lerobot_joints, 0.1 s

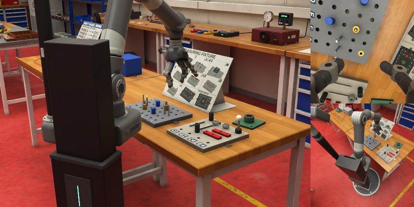R joints -1 18 -10 105 -14 66 -12, 572 -65 179, 3 0 -100, 96 -28 2, 65, tips 0 -45 176, 30 118 163, 0 43 178, -30 120 161. Torso joints 732. Base. Camera -1105 -778 674, 85 42 -32, 44 -90 -3
{"j1.pos": -0.7, "j2.pos": 18.1, "j3.pos": -9.6, "j4.pos": 104.7, "j5.pos": -13.9, "j6.pos": 65.7, "j7.pos": -12.2, "grip.pos": 42, "thumb_x.pos": 0.0, "thumb_y.pos": -44.9, "thumb_z.pos": 176.2, "index_x.pos": 30.3, "index_y.pos": 118.2, "index_z.pos": 162.6, "middle_x.pos": 0.0, "middle_y.pos": 43.0, "middle_z.pos": 178.0, "ring_x.pos": -30.3, "ring_y.pos": 120.2, "ring_z.pos": 161.1, "t1.pos": 732.3, "forward.pos": 0.0, "left.pos": 0.0, "turn_left.pos": 0.0}

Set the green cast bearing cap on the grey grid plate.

{"j1.pos": 4.1, "j2.pos": 18.9, "j3.pos": -11.2, "j4.pos": 99.6, "j5.pos": -15.7, "j6.pos": 72.1, "j7.pos": -20.4, "grip.pos": 45, "thumb_x.pos": 0.0, "thumb_y.pos": -47.1, "thumb_z.pos": 176.2, "index_x.pos": 30.3, "index_y.pos": 123.9, "index_z.pos": 157.7, "middle_x.pos": 0.0, "middle_y.pos": 44.6, "middle_z.pos": 177.9, "ring_x.pos": -30.3, "ring_y.pos": 123.8, "ring_z.pos": 157.9, "t1.pos": 732.2, "forward.pos": 0.0, "left.pos": 0.0, "turn_left.pos": 0.0}
